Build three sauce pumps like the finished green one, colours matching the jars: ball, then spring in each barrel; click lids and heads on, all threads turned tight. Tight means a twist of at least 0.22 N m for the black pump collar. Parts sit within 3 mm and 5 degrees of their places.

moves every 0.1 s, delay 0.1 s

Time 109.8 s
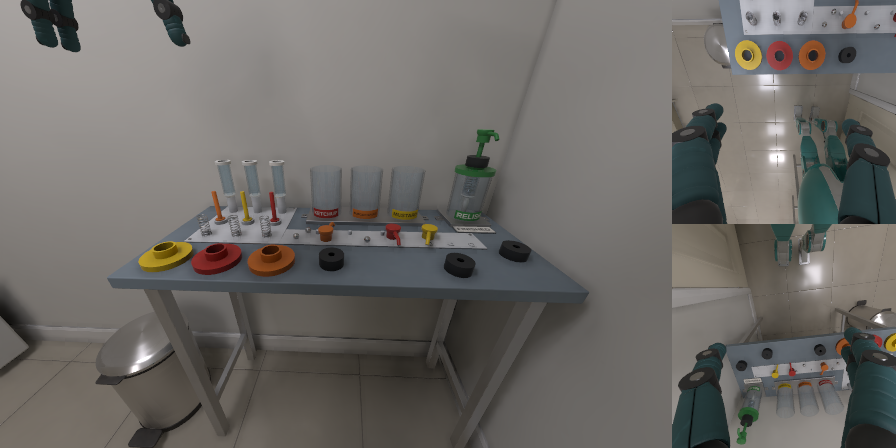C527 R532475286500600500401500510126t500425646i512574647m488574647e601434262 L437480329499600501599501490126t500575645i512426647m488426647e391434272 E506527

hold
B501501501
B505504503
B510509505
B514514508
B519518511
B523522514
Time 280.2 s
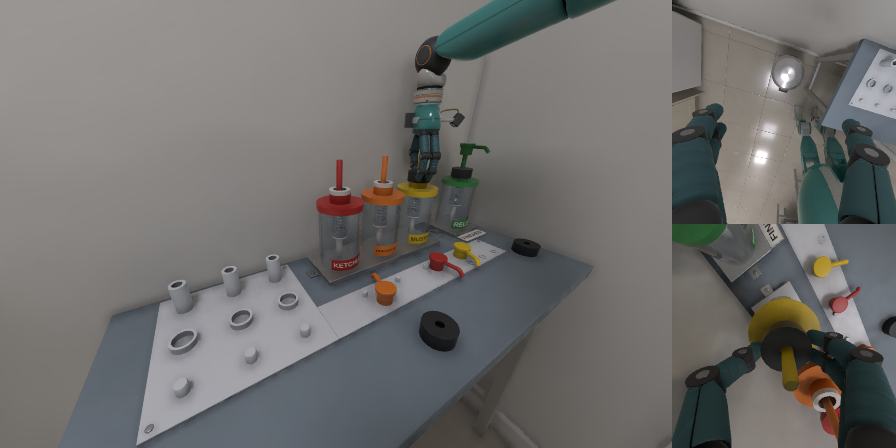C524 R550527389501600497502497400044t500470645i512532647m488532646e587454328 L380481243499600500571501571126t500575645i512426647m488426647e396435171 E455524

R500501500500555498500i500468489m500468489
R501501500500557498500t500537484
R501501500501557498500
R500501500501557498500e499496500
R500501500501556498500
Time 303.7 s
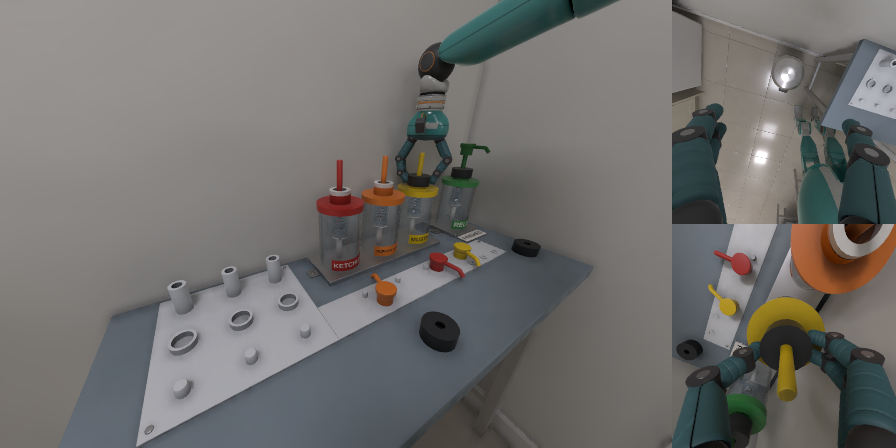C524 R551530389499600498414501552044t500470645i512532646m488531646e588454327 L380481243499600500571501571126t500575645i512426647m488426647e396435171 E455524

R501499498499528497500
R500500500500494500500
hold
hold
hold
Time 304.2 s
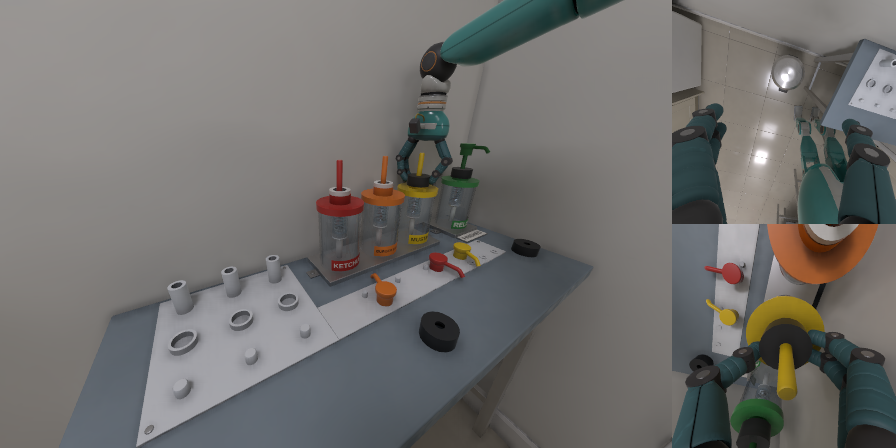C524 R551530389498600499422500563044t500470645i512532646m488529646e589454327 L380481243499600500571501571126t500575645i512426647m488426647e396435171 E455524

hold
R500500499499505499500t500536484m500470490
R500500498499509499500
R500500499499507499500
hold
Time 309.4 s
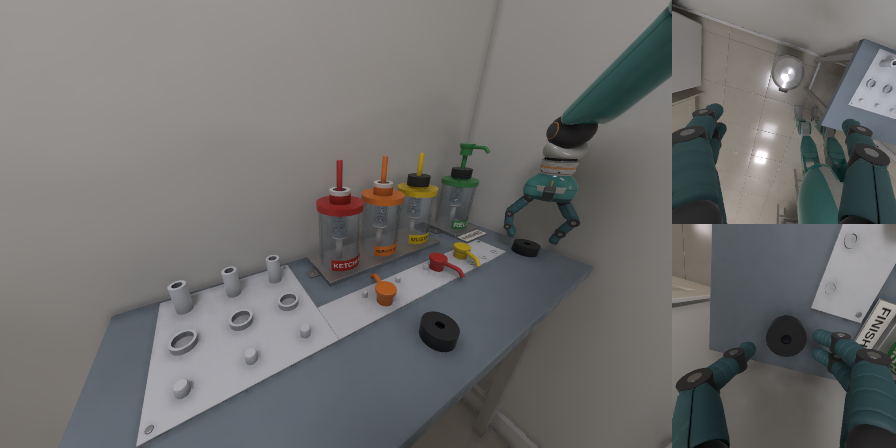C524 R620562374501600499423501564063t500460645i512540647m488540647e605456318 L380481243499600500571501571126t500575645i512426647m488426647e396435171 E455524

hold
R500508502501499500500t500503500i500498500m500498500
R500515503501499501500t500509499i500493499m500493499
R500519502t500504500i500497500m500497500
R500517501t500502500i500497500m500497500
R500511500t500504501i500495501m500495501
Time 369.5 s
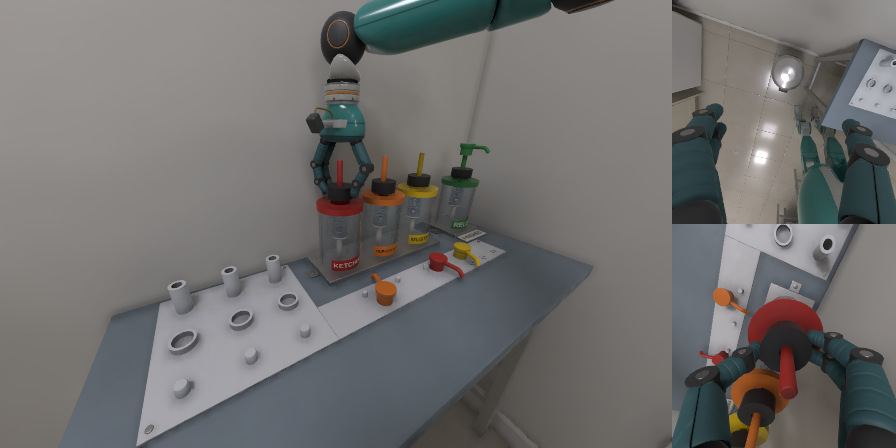C524 R501529359499600499424500565044t500470645i512531646m488531646e571458334 L380481243499600500571501571126t500575645i512426647m488426647e396435171 E455524

R499500500499556498500
R499500500499555499500t500520494i500484496m500483496
R499500500500554499500t500501500i500500501m500500501
R499500500499529499500t500499500i500501500m500501500
R500500500499486500500t500498500i500503500m500503500e498498500
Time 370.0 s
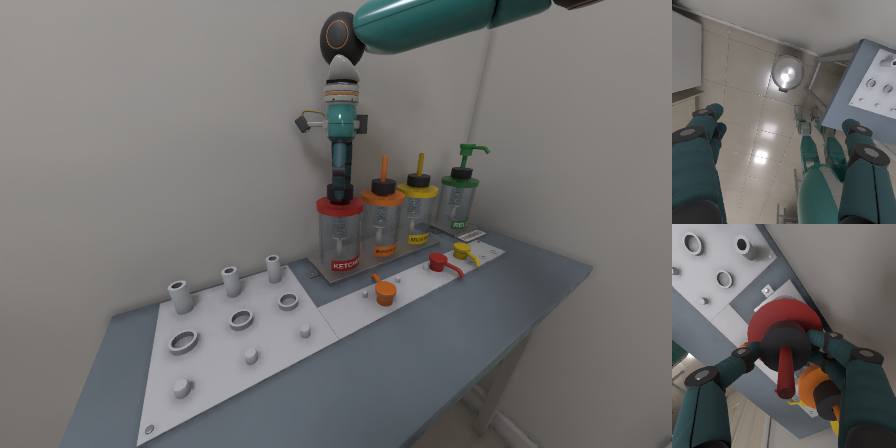C524 R501529358499600499516501599046t500468645i512532646m488531646e571457334 L380481243499600500571501571126t500575645i512426647m488426647e396436171 E455524

R500500500499456501500t500497500i500503500m500503500
R501500500500446501500t500496500i500504500m500504500
R502501500500444501500t500496500
R501500501500443501500
R500500501500444501500e499499500
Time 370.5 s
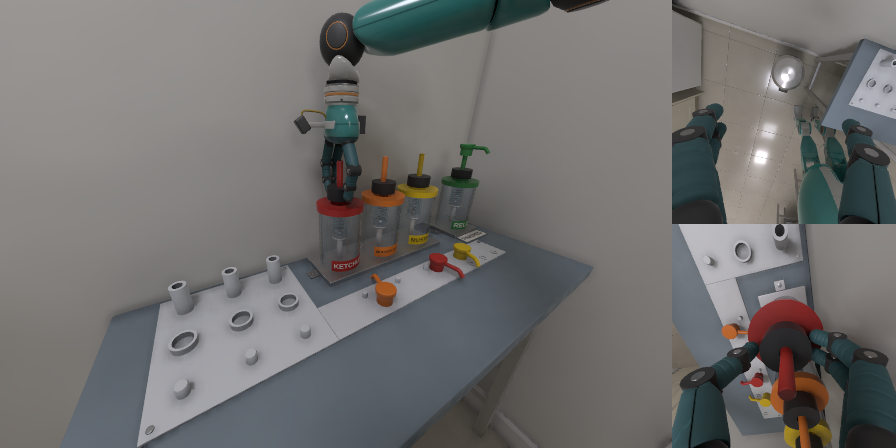C524 R501529358499600498453501588056t500463645i512536647m488536646e571458334 L380482243499600500571501571126t500575645i512426647m488426647e396436171 E455524

R500500501500444501500
R500499501500444501500
R501500501500444500500
R500500501500444501500
R499500501500444501500e500499500
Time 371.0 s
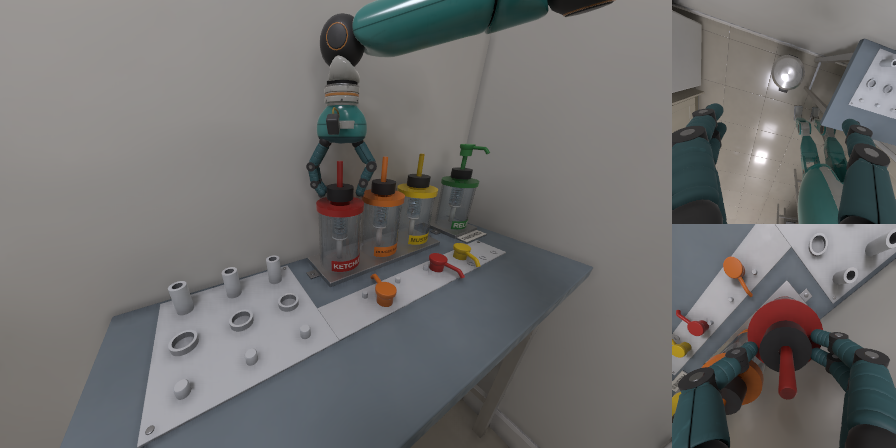C524 R501529359500600498400500504058t500462645i512537647m488537646e571459334 L380482243499600500571501571126t500575645i512426647m488426647e396436171 E455524

R499500501500445501500
R499500500500444501500
R499500500500444501500
R500500500500445501500
R499500501501445501500e500500500
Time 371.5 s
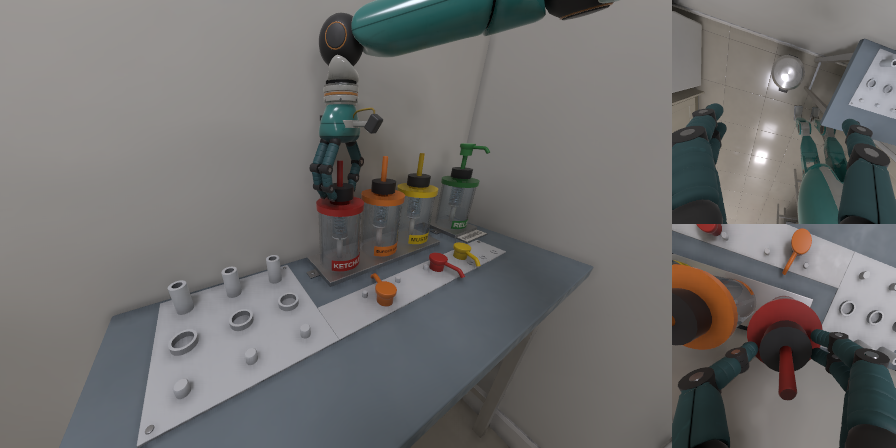C524 R501529359500600498445498416058t500462645i512537647m488537646e571460334 L380481243499600500571501571126t500575645i512426647m488426647e396435171 E455524

R499500500501444501500
R499500500500444501500
R499500500500444501500
R499500499500444501500t500505500i500495500m500495500e499500500
R499500499500444501500
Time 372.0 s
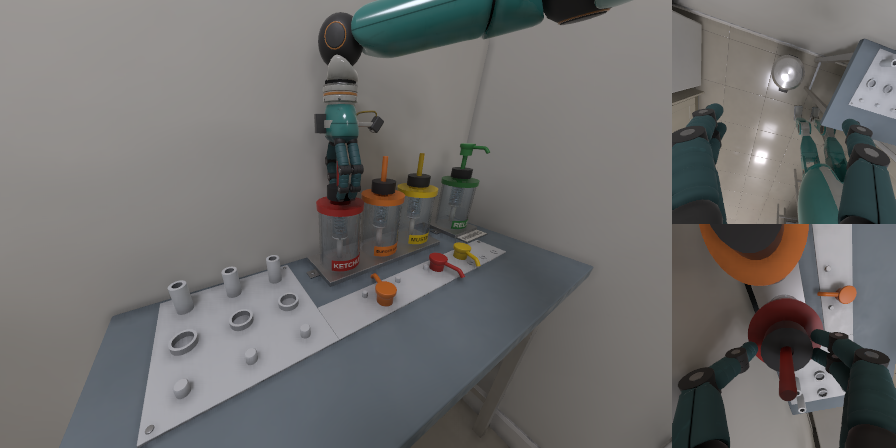C524 R500529359499600499543499410058t500462645i512537647m488537646e571461334 L380481243499600500571501571126t500575645i512426647m488426647e396435171 E455524

R499500499500456501500t500505500i500495500m500495500
R500501500500478500500t500505500i500499500m500500501
Ri500501500m500501500
Rt500505499i500495499m500495499
Rt500519495i500481496m500481496
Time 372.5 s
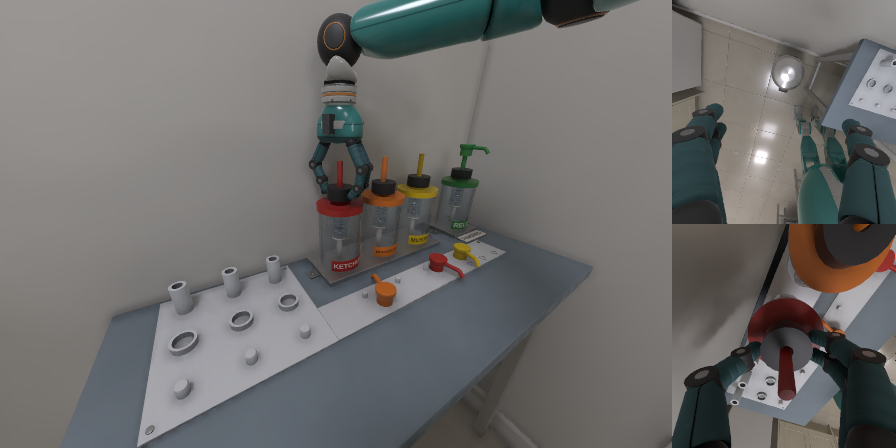C524 R500529359499600499587500451049t500468645i512535647m488534647e570461334 L380482243499600500571501571126t500575645i512426647m488426647e396436171 E455524

R501500500500513500500t500532487i500471491m500471491
R501500501500534500500t500536484i500468490m500468490
R501500502500550499500t500538482i500468489m500468489e500496500
R501500501500556499500
R501499501500557499500t500537483
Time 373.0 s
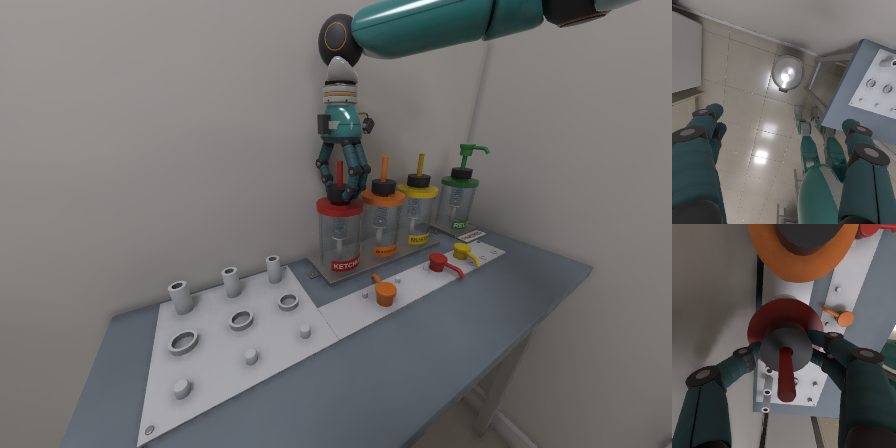C524 R500529359499600499559499419044t500470645i512532646m488531646e571461334 L380481243499600500571501571126t500575645i512426647m488426647e396435171 E455524

R502499501500556499500
R502500501500556499500
R502500500500557499500e500496499
R502499500500556499500
R502500500499556499500
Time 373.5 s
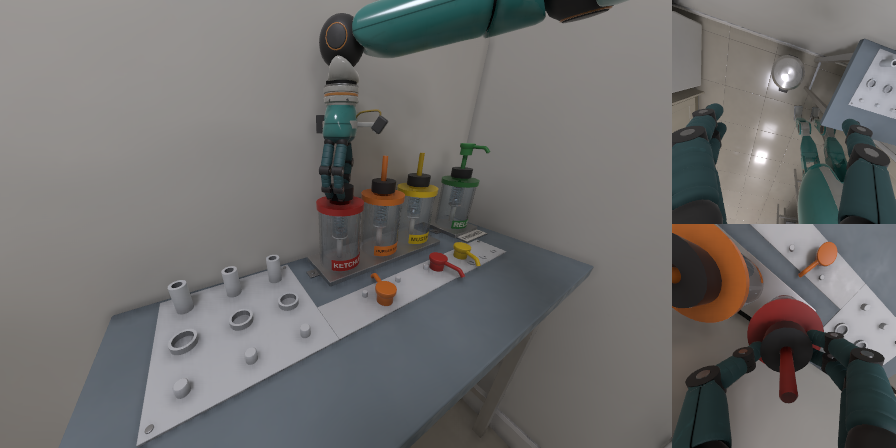C524 R501529359499600499460499409044t500470645i512532646m488531646e571460334 L380481243499600500571501571126t500575645i512426647m488426647e396435171 E455524

R502500499499556499500
R502499499500557499500e500496500
R501499499500556499500
R501500499500556499500
R501499499500557499500
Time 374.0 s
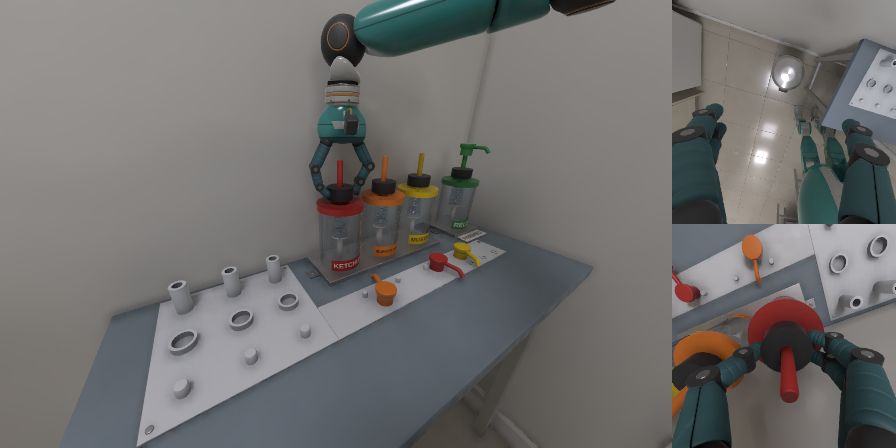C524 R501529359499600499401499488044t500471645i512532646m488531646e571458334 L380482243499600500571501571126t500575645i512426647m488426647e396436171 E455524

R501500499499557499500e499496500
R500500499499557499500
R500499499499557499500
R500499499500556498500
R499500499499556498500
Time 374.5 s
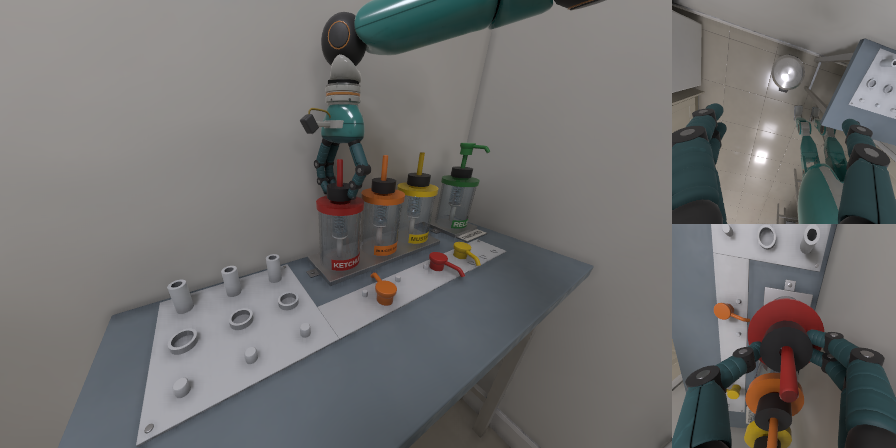C524 R501529358499600499440500580044t500470645i512532646m488531646e572457334 L380481243499600500571501571126t500575645i512426647m488426647e396435171 E455524

R499500499499555499500t500520494i500483496m500483496e497496500
R499499499499554499500t500501500i500500501m500500501
R500499500499529499500t500499500i500501500m500501500
R501500500499486500500t500498500i500502500m500502500
R501500500500456501500t500497500i500503500m500503500
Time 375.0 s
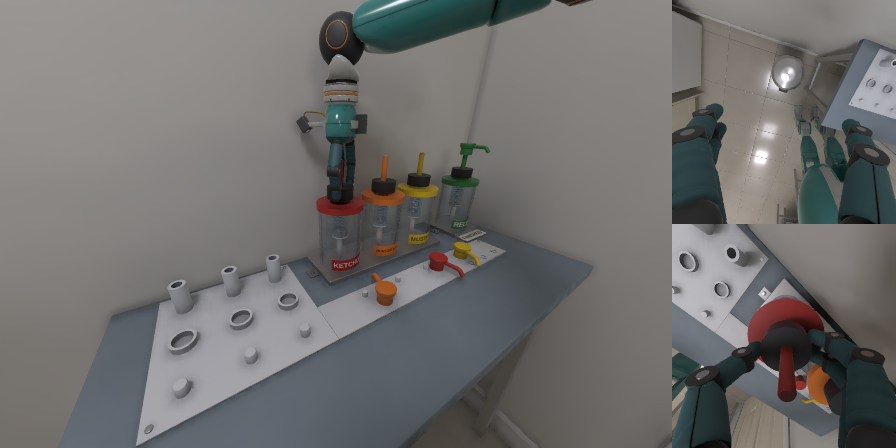C524 R501529358499600499523501597048t500468645i512533647m488533647e571456334 L380481243499600500571501571126t500575645i512426647m488426647e396435171 E455524

R501500500500446501500t500495500i500505500m500505500
R501500500500444501500t500495500i500505500
R501500501500443501500i500501500m500502500e500500500
R501500501500444501500
R501500501500444501500
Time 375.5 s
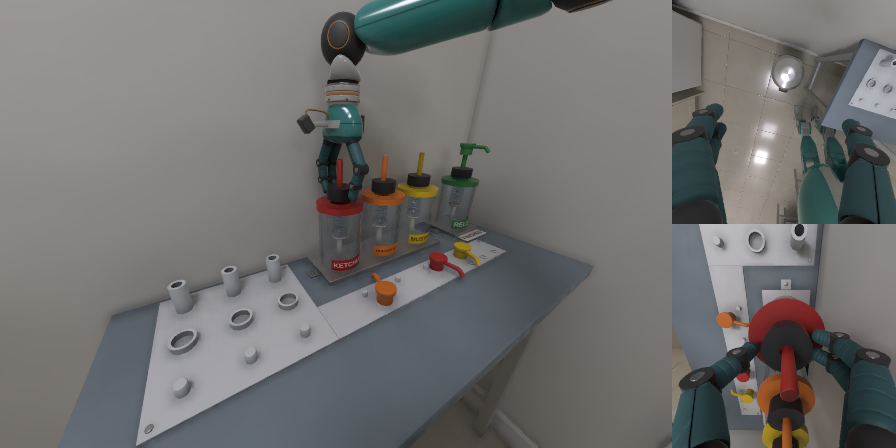C524 R502529358499600498436501576059t500462645i512539647m488538647e571458334 L380481243499600500571501571126t500575645i512426647m488426647e396435171 E455524

R501501501500444500500
R500500502500444501500e498500500
R499500501500444501500
R499499501500443501500
R499502501500444501500
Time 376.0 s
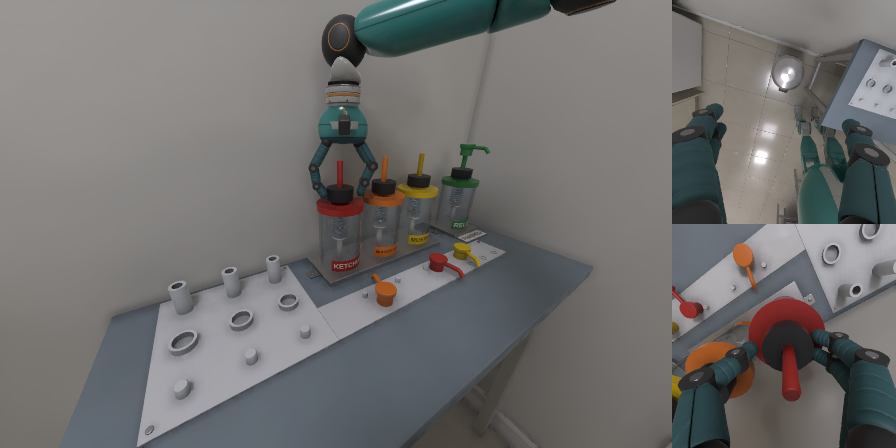C524 R502529359499600498401499484059t500462645i512538647m488538647e571459334 L380481243499600500571501571126t500575645i512426647m488426647e396435170 E455524

R499500501500445501500
R499499501501444501500e498500501
R499500501501444501500
R499500500500444501500
R499499500500445501500
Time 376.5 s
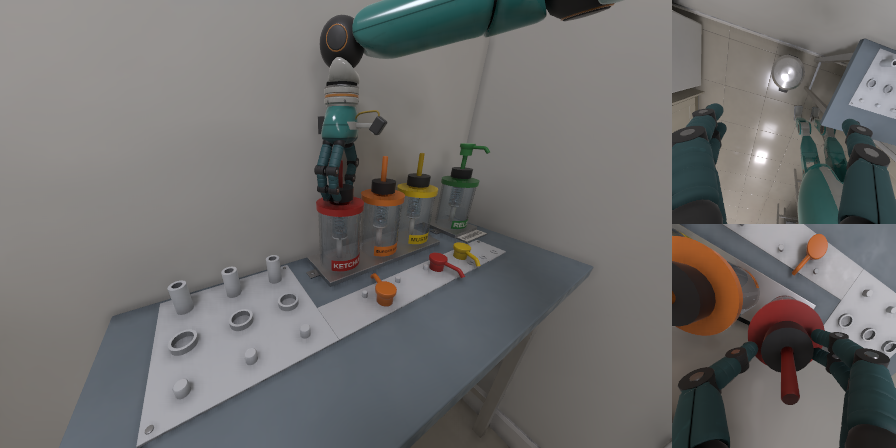C524 R501529360499600499463499407059t500462645i512538647m488538647e571460334 L380482243499600500571501571126t500575645i512426647m488426647e396436171 E455524

R499500500500445501500e498499500
R498500499500444501500
R498500499501444501500t500505500i500492500m500492500
R499502499501444500500i500490500m500490500
R499500499500456501500t500505500i500495500m500495500
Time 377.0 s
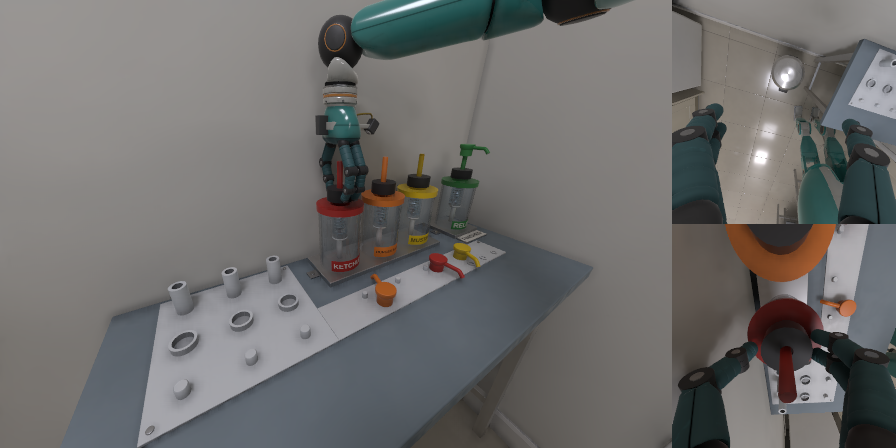C524 R500530359499600499561499421056t500463645i512536647m488536647e571461334 L380482243499600500571501571126t500575645i512426647m488426647e396436171 E455524

R500499500500478501500t500505501i500500499m500501500
Rt500501500
Rt500513496i500487497m500487497
R500500501500500500500t500527490i500475494m500474493
Rt500537483i500467489m500466488
R500499501i500468490m500468489
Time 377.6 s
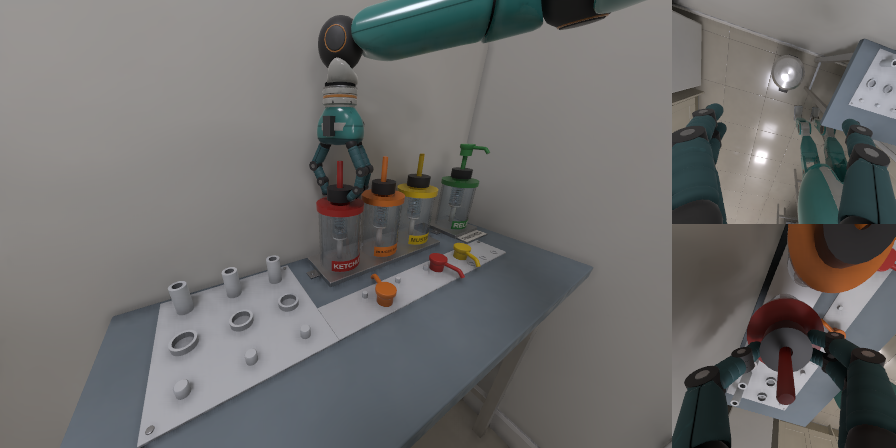C524 R500530359499600499587500450045t500469645i512532646m488531646e571462334 L380482243499600500571501571126t500575645i512426647m488426647e396436171 E455524

R500499501500513500500t500537484i500468490m500468489
R501499502500535499500e499496500
R501499502500550499500i500467489
R501499502500556499500
R502499502500557499500
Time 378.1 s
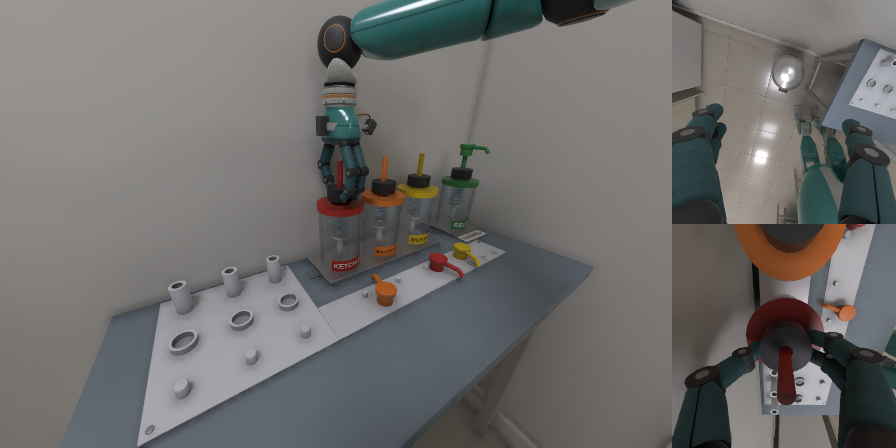C524 R500530359500600499550499414044t500470645i512532646m488531646e570461334 L380482243499600500571501571126t500575645i512426647m488426647e396436171 E455524

R502499502500557499500e502496499
R503499501500557499500
R503499501500557499500
R503499500500557499500
R503499500500557499500e501496499
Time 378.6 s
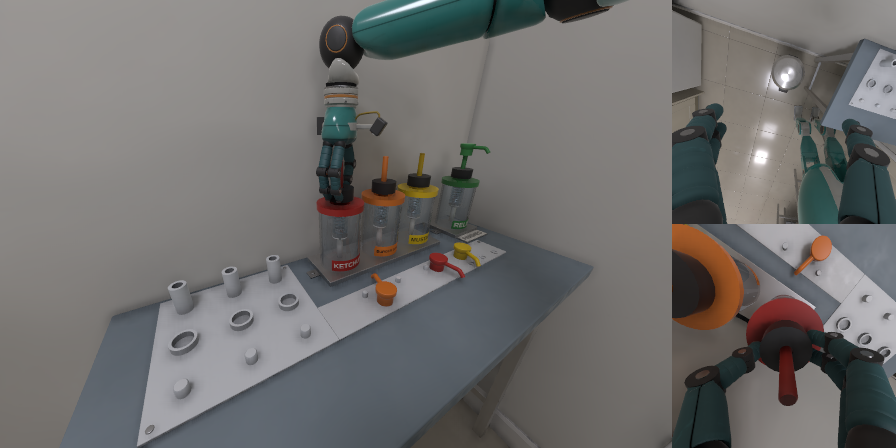C524 R501530359499600499451499413044t500470645i512532646m488531646e571460334 L380481243499600500571501571126t500575645i512426647m488426647e396435171 E455524

R503499499499557499500
R503499499499557499500
R502499499499550499500
R502499498500539499500
R502499498500531499500e500495500
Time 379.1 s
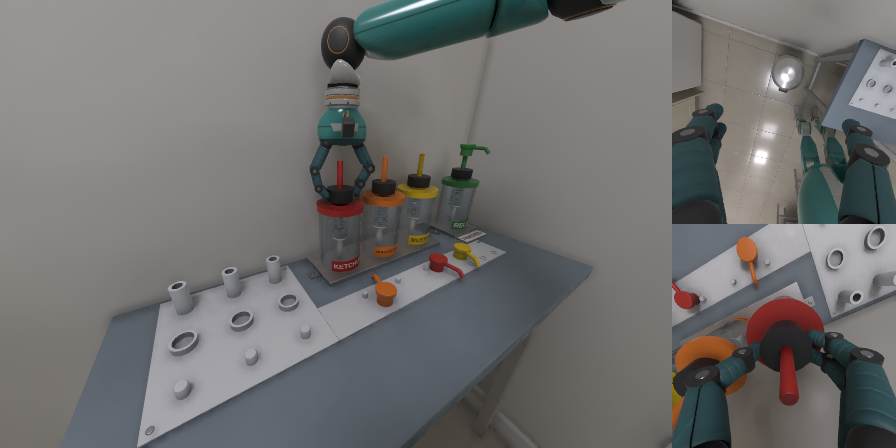C524 R501530359499600498400499491044t500470645i512532646m488531646e571460334 L380482243499600500571501571126t500575645i512426647m488426647e396436171 E455524

R501499498500528499500
R501499498499528499500
R501499498499528499500
R501499498499528499500
R501499498500528499500
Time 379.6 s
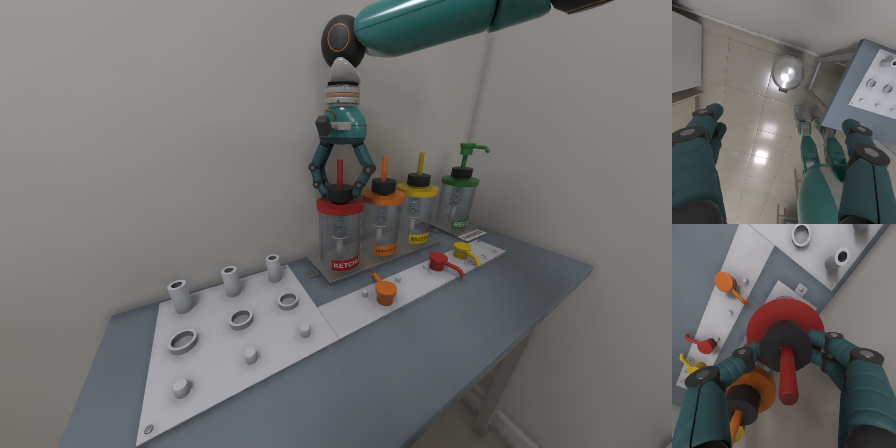C524 R501529359499600498409500542044t500470645i512532646m488531646e571458334 L380481243499600500571501571126t500575645i512426647m488426647e396435171 E455524

R501499498500528499500
R500499498499528499500
R500499498499528499500
R500499498499528499500e498496500
R500499498499528499500
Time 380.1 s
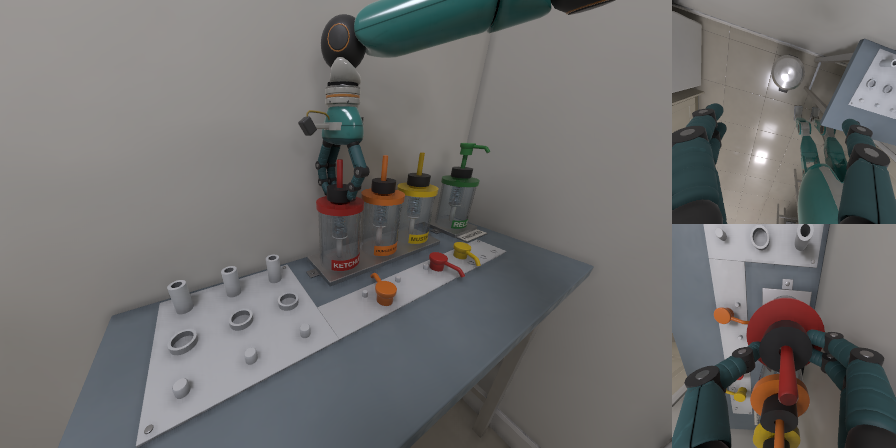C524 R501530358499600499442500581045t500470645i512532646m488531646e571458334 L380481243499600500571501571126t500575645i512426647m488426647e396435171 E455524

R500499498499528499500
R500500500500500500500
hold
hold
hold
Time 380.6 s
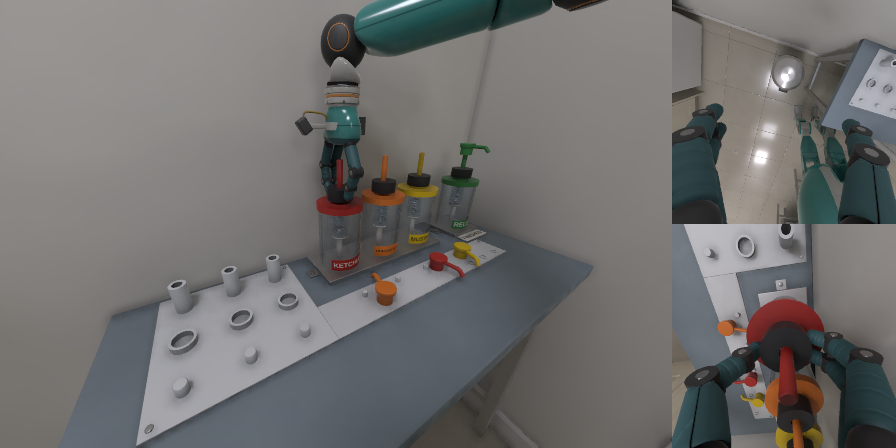C524 R501529358499600499455500589045t500469645i512531646m488531646e571457334 L380481243499600500571501571126t500575645i512426647m488426647e396435171 E455524

hold
hold
hold
R501500500500504500500
R501500500500509500500
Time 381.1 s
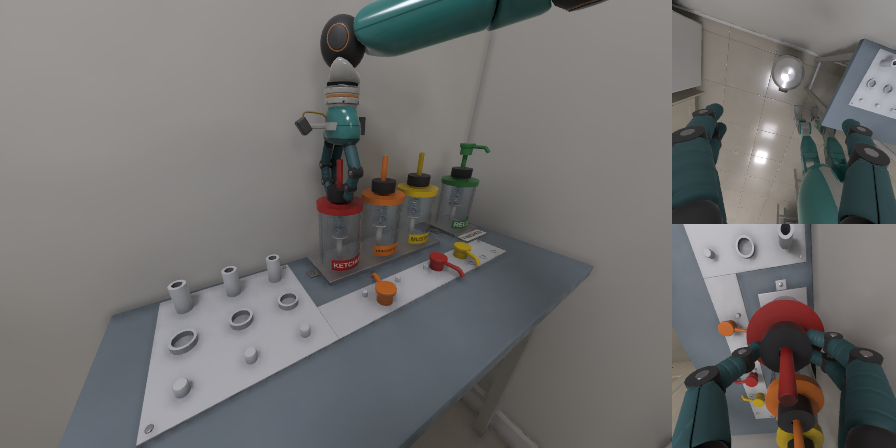C524 R501529358499600499456500590044t500469645i512531646m488531646e571457334 L380481243499600500571501571126t500575645i512426647m488426647e396435171 E455524

R501500500499507500500
hold
hold
Rt500529489i500476493m500475493
Rt500510498i500492499m500491499
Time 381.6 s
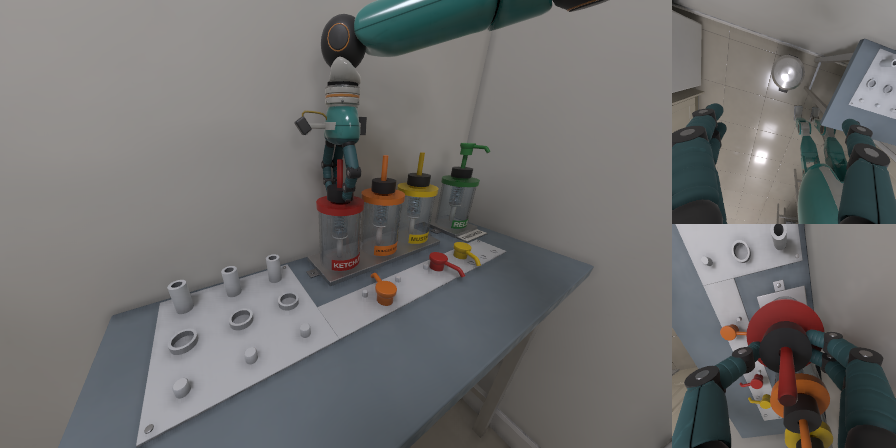C524 R501529358498600499463501593044t500470645i512531646m488531646e571457334 L380481243499600500571501571126t500575645i512426647m488426647e396435171 E455524

R501499500t500499500i500501500m500501500
Rt500498500i500502500m500502500
Rt500497500i500503500m500502500
Rt500497500i500503500m500503500
R500500500t500497500i500503500 L500500500
